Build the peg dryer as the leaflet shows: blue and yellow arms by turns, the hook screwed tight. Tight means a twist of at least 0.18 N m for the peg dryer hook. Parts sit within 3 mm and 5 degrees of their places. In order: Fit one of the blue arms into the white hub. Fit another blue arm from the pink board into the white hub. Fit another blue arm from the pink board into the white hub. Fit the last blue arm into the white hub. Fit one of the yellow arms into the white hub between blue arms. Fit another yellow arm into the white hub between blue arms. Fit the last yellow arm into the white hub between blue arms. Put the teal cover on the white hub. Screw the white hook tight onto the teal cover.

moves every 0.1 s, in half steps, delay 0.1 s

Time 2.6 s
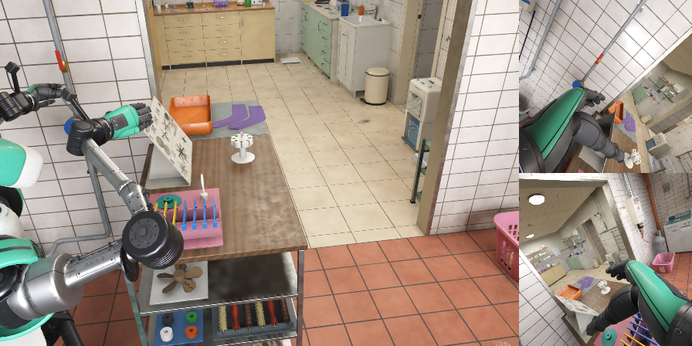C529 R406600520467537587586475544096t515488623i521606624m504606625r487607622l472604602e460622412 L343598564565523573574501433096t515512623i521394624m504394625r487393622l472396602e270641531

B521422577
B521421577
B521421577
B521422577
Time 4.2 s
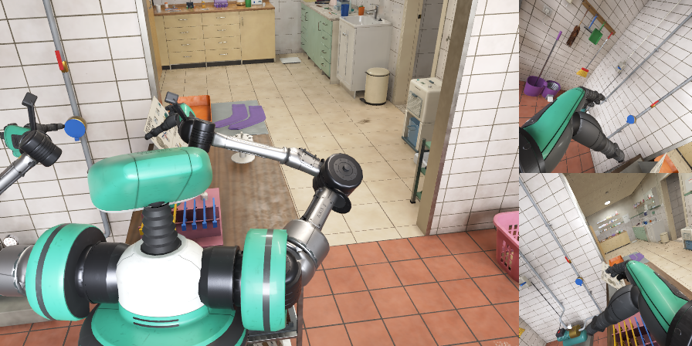C529 R434600509414537536528475593096t515488623i521606624m504606625r487607622l472604602e549622472 L359598493492523597600501508096t515512623i521394624m504394625r487393622l472396602e332640418

B513448550
B512452547
B510456543
B509460539
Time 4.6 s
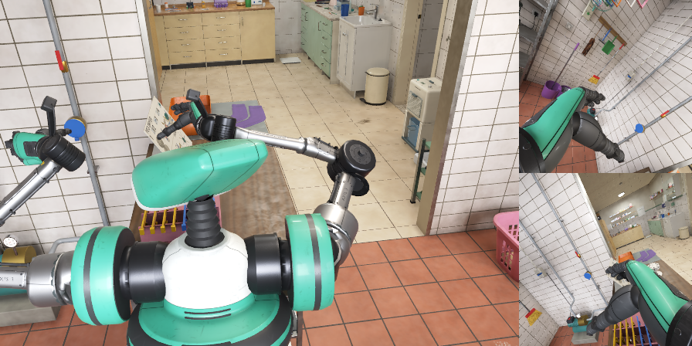C529 R440600510410537524515475596096t515488623i521606624m504606625r487607622l472604602e558622488 L367598484479523595598501522096t515512623i521394624m504394625r487393622l472396602e350640406

B508464535
B507468531
B506472527
B505476522
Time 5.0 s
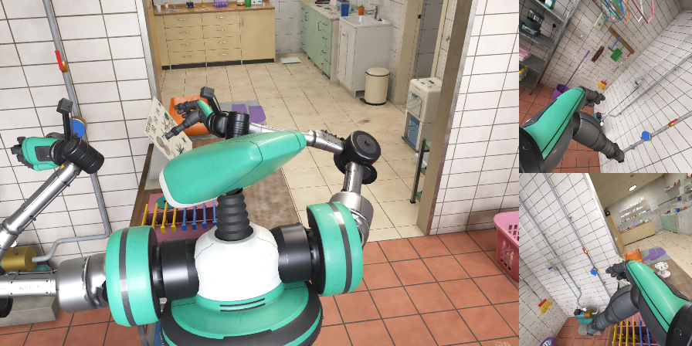C529 R444600510408537515506475597096t515488623i521606624m504606625r487607622l472604602e563622499 L374598478470523593595501531096t515512623i521394624m504394625r487393622l472396602e363640398

B504481518
B503486514
B502491509
B501496504
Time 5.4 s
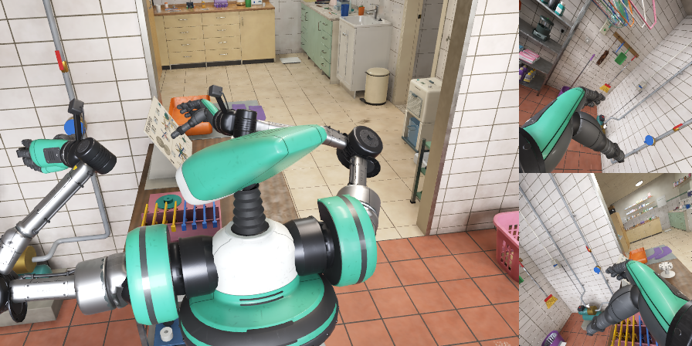C529 R445600511408537510501475597096t515488623i521606624m504606625r487607622l472604602e565622505 L377598475465523591593501535096t515512623i521394624m504394625r487393622l472396602e369640396

hold
hold
hold
hold
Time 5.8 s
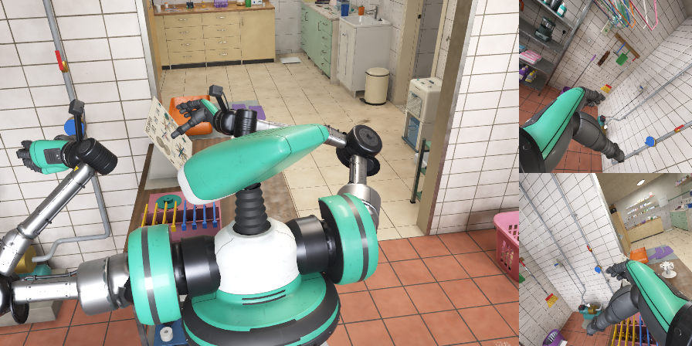C529 R445600511408537510500475597096t515488623i521606624m504606625r487607622l472604602e565622505 L377598474465523591593501536096t515512623i521394624m504394625r487393622l472396602e370640396

hold
R500508503e495518506 L500508503e500508503
R498524504e484546516 L498524504e497528512
R498542504e477570524 L498540504e495548521
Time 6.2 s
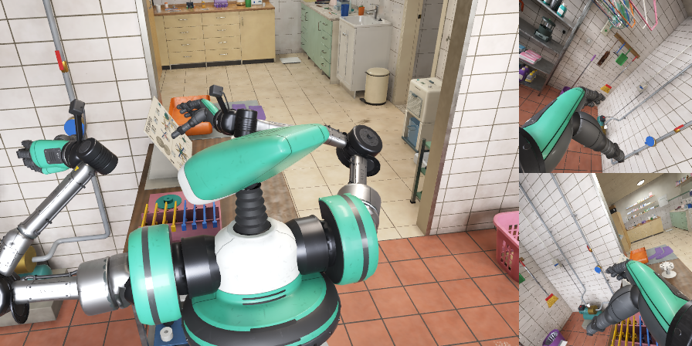C529 R445601511408537510500475597096t515488623i521606624m504606625r487607622l472604602e564625506 L377599475465523591593501536096t515512623i521394624m504394625r487393622l472396602e369643396

R498544504e479568525 L498542504e496550518
R499528498e483550517 L500530500e499534506
R501510492e488528511 L503514493e499514498
L505496489
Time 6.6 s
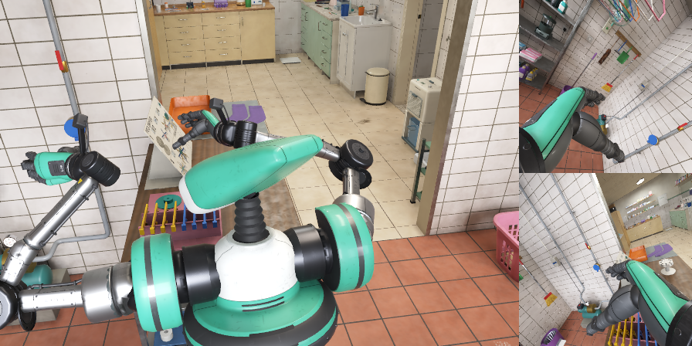C529 R445609512408537510501475597096t515488623i521606624m504606625r487607622l472604602e560636510 L376607476465523591593501536096t515512623i521394624m504394625r487393622l472396602e369650398

R503498493
hold
hold
hold
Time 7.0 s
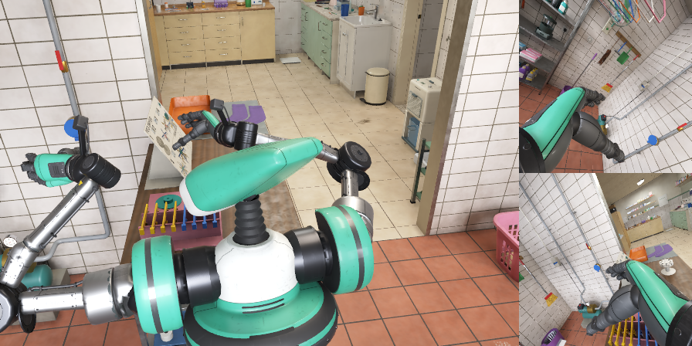C529 R445608511408537510501475597096t515488623i521606624m504606625r487607622l472604602e560636510 L377606474465523591593501536096t515512623i521394624m504394625r487393622l472396602e369650398

B500499501
B499497504
B498494508
B496491512
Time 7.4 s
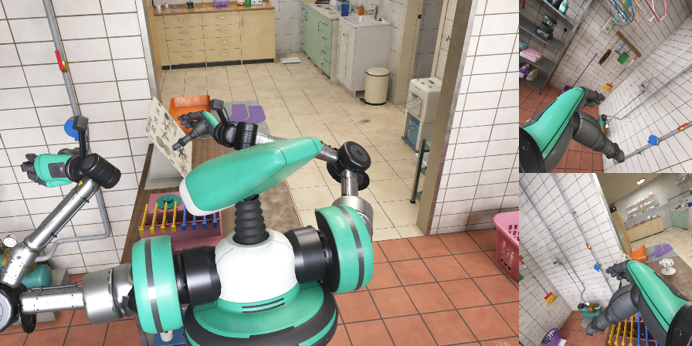C529 R445609510408537509500475597096t515488623i521606624m504606625r487607622l472604602e560636511 L377606474464523591593501536096t515512623i521394624m504394625r487393622l472396602e370650397

B495488517
B493485521
L502498499 B493481526
B491478530
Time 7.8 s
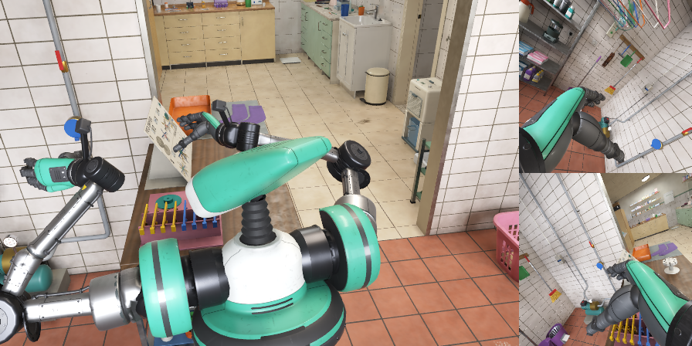C529 R446609507407537505495475597096t515488623i521606624m504606625r487607622l472604602e561636513 L380606467460523589591501541096t515512623i521394624m504394625r487393622l472396602e377650389

B490474535
B489472539
B488468543
B487466547
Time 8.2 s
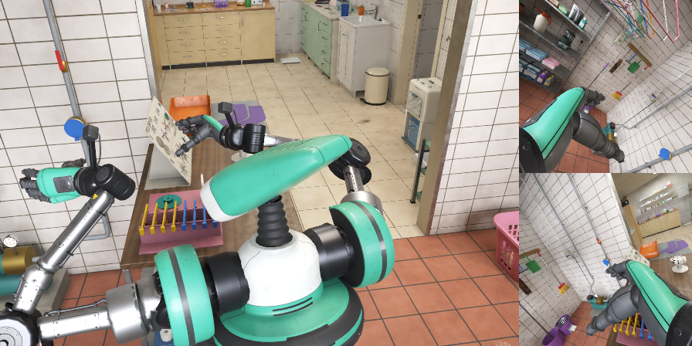C529 R448608500407537495485475596096t515488623i521606624m504606625r487607622l472604602e561636518 L386606453451523584587501550096t515512623i521394624m504394625r487393622l472396602e392650375

B486462551
B486460555
B484457558
B483455561
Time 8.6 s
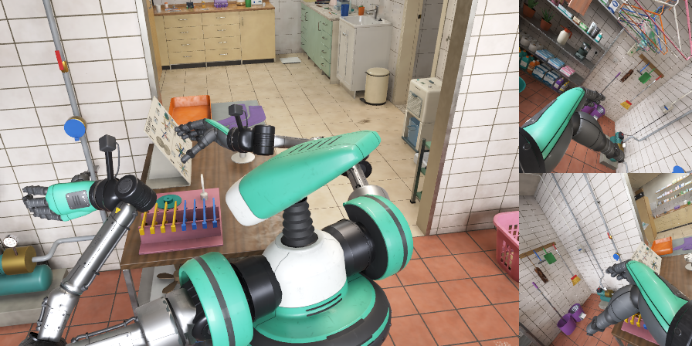C529 R451608490409537482471475592096t515488623i521606624m504606625r487607622l472604602e561636525 L397606435439523576578501562096t515512623i521394624m504394625r487393622l472396602e416650358

B483453564
B483451567
B482448570
B481446572
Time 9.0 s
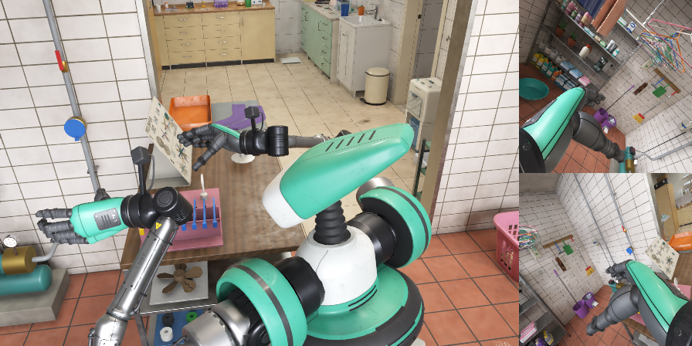C529 R458608479414537466455475586096t515488623i521606624m504606625r487607622l472604602e560636533 L415606415426523564566501575096t515512623i521394624m504394625r487393622l472396602e448650342

B480445575
B480444577
B480442579
B480440580
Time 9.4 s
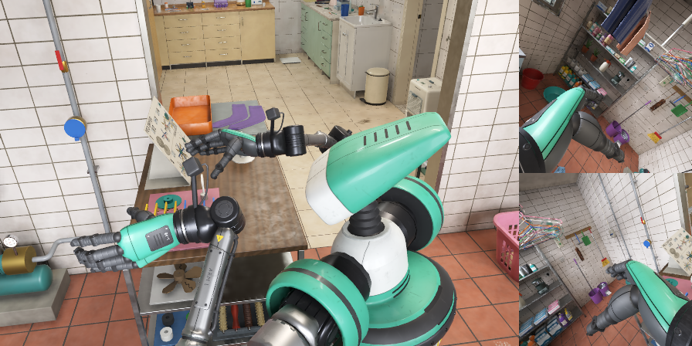C529 R469608467423537448438475574096t515488623i521606624m504606625r487607622l472604602e556636542 L440606395415523547548501588096t515512623i521394624m504394625r487393622l472396602e488650331

B479439581
B479439582
B479439583
B479438584
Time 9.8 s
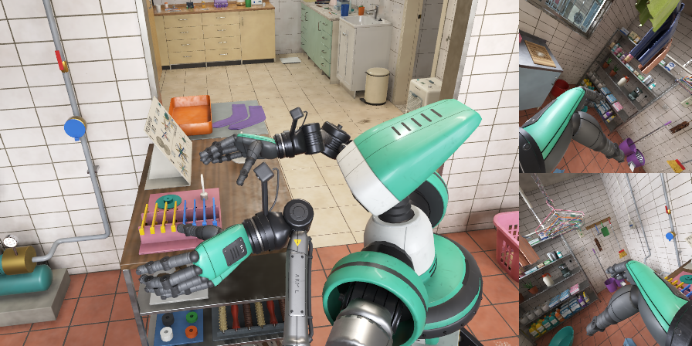C529 R482608458437537432423475558096t515488623i521606624m504606625r487607622l472604602e550636551 L471606382406523526527501596096t515512623i521394624m504394625r487393622l472396602e533650330

B479438584
B479438584
B479438583
B479438583
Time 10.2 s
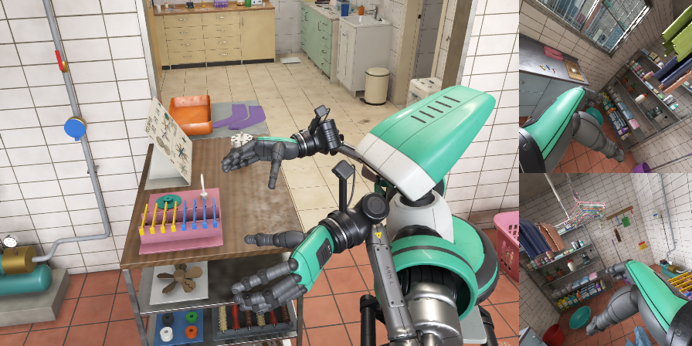C529 R498608452455537419411475538096t515488623i521606624m504606625r487607622l472604602e542636558 L505606375403523503504501600096t515512623i521394624m504394625r487393622l472396602e577650340

B479439582
B479439582
B479440580
B480442579
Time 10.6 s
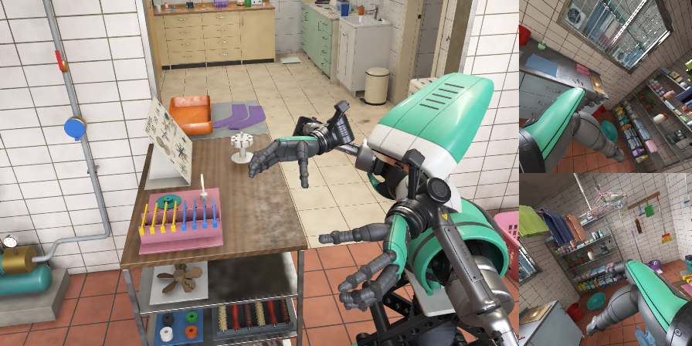C529 R514608450475537411405475517096t515488623i521606624m504606625r487607622l472604602e533636563 L539606376405523481480501598096t515512623i521394624m504394625r487393622l472396602e617650359

B480443577
B481444575
B481446573
B482448570
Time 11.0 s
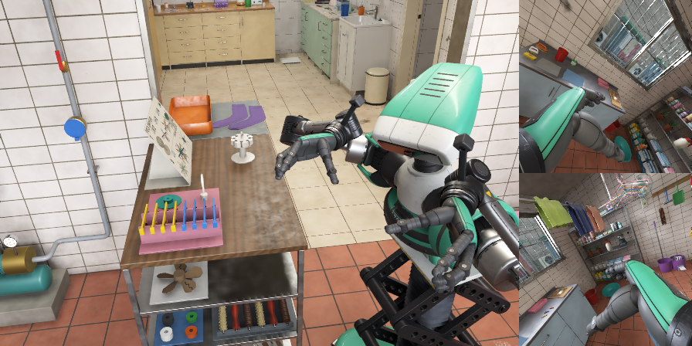C529 R530608451494537407403475496096t515488623i521606624m504606625r487607622l472604602e523636566 L569606385411523461460501592096t515512623i521394624m504394625r487393622l472396602e649650384

B482450568
B483452565
B484455562
B484457558
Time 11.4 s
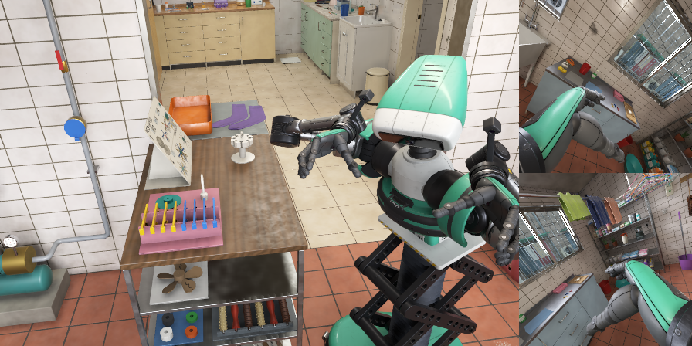C529 R543608455512537408406475478096t515488623i521606624m504606625r487607622l472604602e515636567 L594606398420523445443501582096t515512623i521394624m504394625r487393622l472396602e672650411

B485460555
B486462551
B487465548
B487468544
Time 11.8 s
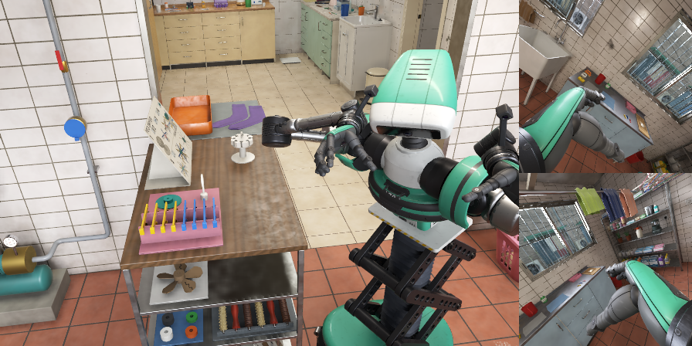C529 R552608460526537411410475464096t515488623i521606624m504606625r487607622l472604602e508636566 L612606411429523433431501573096t515512623i521394624m504394625r487393622l472396602e687650435

B489471540
B490474535
B491477531
B492480527
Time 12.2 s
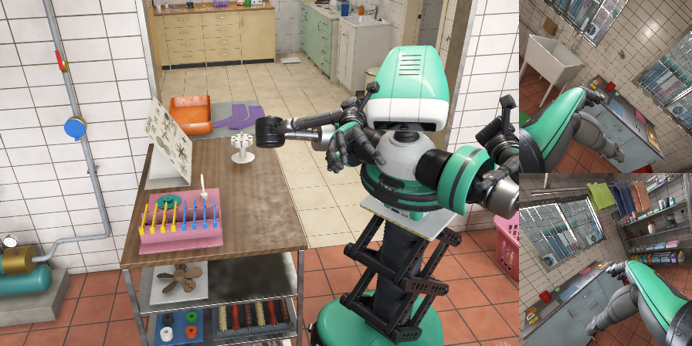C529 R559608465536537414415475454096t515488623i521606624m504606625r487607622l472604602e504636565 L623606422437523426424501565096t515512623i521394624m504394625r487393622l472396602e695650453

B494483523
B495487518
B496491513
B497494509
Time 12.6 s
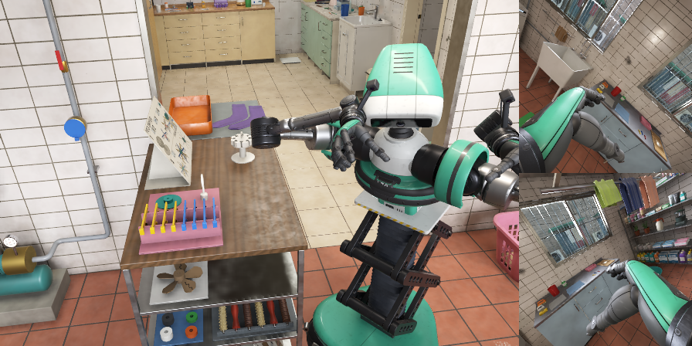C529 R562608467541537416418475449096t515488623i521606624m504606625r487607622l472604602e501636564 L629606429442523422420501560096t515512623i521394624m504394625r487393622l472396602e698650463

hold
hold
hold
hold
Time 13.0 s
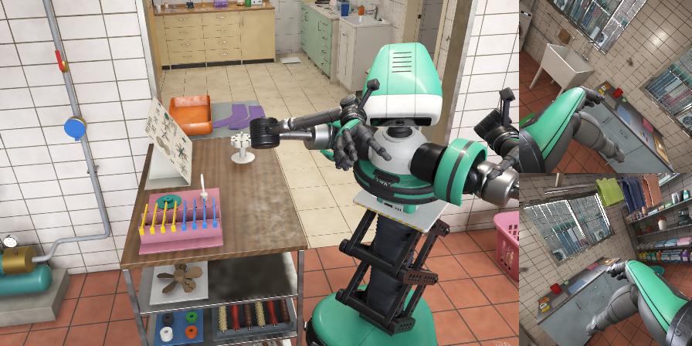C529 R563608468542537417418475448096t515488623i521606624m504606625r487607622l472604602e501636564 L630606430443523421419501559096t515512623i521394624m504394625r487393622l472396602e699650465

hold
hold
hold
Ri501500500r500495501
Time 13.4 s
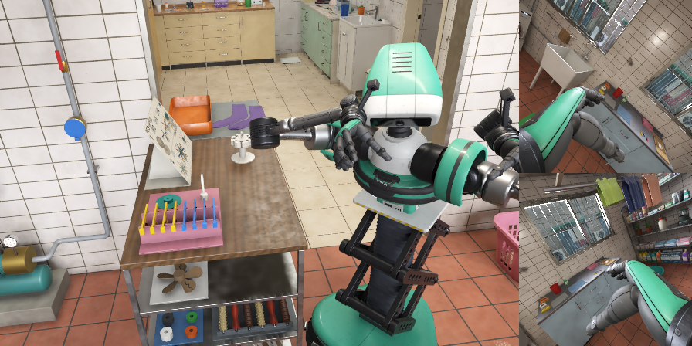C529 R563608468542537417418475448096t515488623i521606624m504606625r487607622l472604602e501636564 L630606430443523421419501559096t515512623i521394624m504394625r487393622l472396602e699650464

Rm501500500r500472499l501485506
Ri502500500m502500500r501440477l505454502
Rr502441452l507436478
Rr504464447l506451454
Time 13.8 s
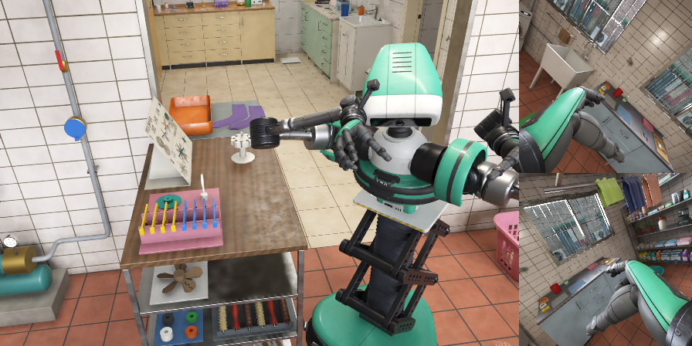C529 R563608467542537417418475448096t515488623i523605624m506606625r488549601l475559604e501636564 L630606430443523421419501559096t515512623i521394624m504394625r487393622l472396602e699650464

Rr502491466l504479458
Rl501499476
Rl501501495
Rr500500499l501500498 Lt502499500i500499499
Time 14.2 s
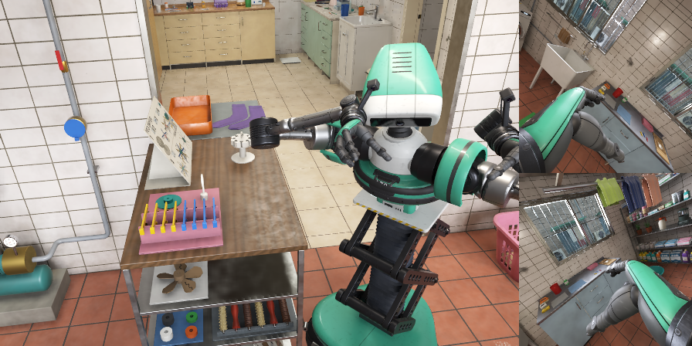C529 R563608467542537417418475448096t515488623i523606624m506606625r490540567l479538562e501636564 L630606430443523421419501559096t515512623i521394624m504394625r487393622l472396602e699650464

Rl500500498 Lt527482502i501494497m500494499r500498500
Rl500500498 Lt554452492i503477488m500480496r499489496l498497498
Rl500501499 Lt557424473i504470481m500466487r497475488l495493495
Lt527410455i504473479m500466484r496471483l491486488
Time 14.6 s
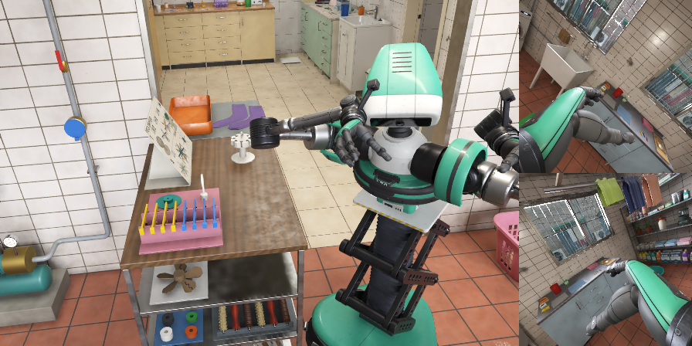C529 R563608467542537417418475448096t515488623i523606624m506606625r490540566l479538560e501636564 L630606430443523421419501559082t567471618i524375614m504374621r486382618l470394601e699650464

Lt491426457i503485486m501477485l490485486
Lt478456473m501489491r498489491l493487488
Lt488485491i500499499m500495495r499496496l496494494
Lt495501503i495514513m499513509r500503502
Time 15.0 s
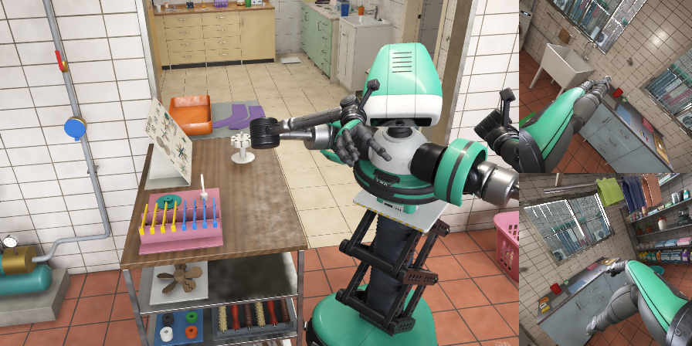C529 R563608467542537417418475448096t515488623i523606624m506606625r490540566l479539560e501636564 L630606430443523421419501559028t560399575i526360600m505351606r483360603l461380589e699650464

Lt494518511i491546527m499562518r501534517l501515510
Lt484531513i492577525m501598491r504581507l508554514
Lt473543505i496574512m502586463r507593468l515577488
Lt470539495i499546500m502546451r506564449l514563461
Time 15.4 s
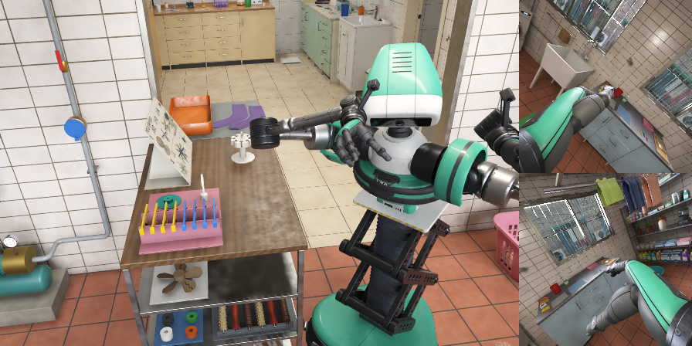C529 R563609467542537417418475448096t515488623i523606624m506606625r490540566l479539560e501636564 L630606430443523421419501559000t545426588i517429629m505445604r487438611l466433603e699650464

Lt477528493i501521496m501512471l512529458
Lt489514495i500504499l505504477
Lt493504496i500502499m500500497r500500494l501500493
Re499490508 Lt497501498
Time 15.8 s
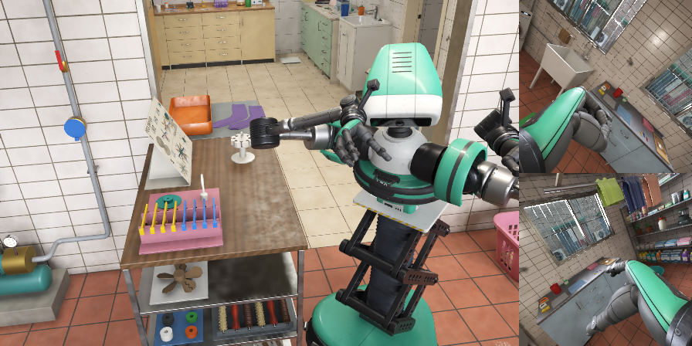C529 R563608467542537417418475448096t515488623i523606624m506606625r490540566l479539560e501636564 L630606430443523421419501559000t524455582i517450625m506457575r490460569l478461561e699650464

Re499468523 Lt497501498l500500499
Re502444540 Li500502500e500502500
Re505434548 Lt499501499i500503499
R498498501e509436547 Li500502500
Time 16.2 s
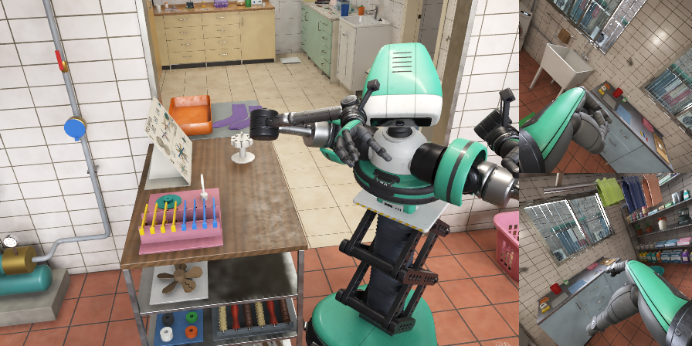C529 R563609467542537417418475448096t515488623i523606624m506606625r490540566l479539560e501627571 L630606430443523421419501559000t521456580i517453624m506456574r490460566l478461560e699650464

R498498501e515436546 Li500499500
Re520438545 Li500499501
Re523440543 Li500499501
R498500501e526444540 Li500501500
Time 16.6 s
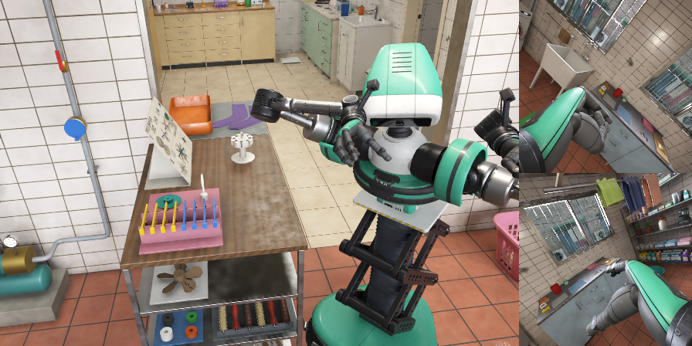C529 R563609467542537417419475448096t515488623i523606624m506606625r490540566l479539560e505615580 L630606430443523421419501559000t521456580i517452624m506456574r490460566l478461560e699650464

R498498501e532442541 Li499500500
R498500501500500497500t500504501i501493501m500496500e530452535 Li500499500
R502506503503496488500t500509501i501487501m500491500e512480521
R504514502508490480500t500511501i500486501m500488500
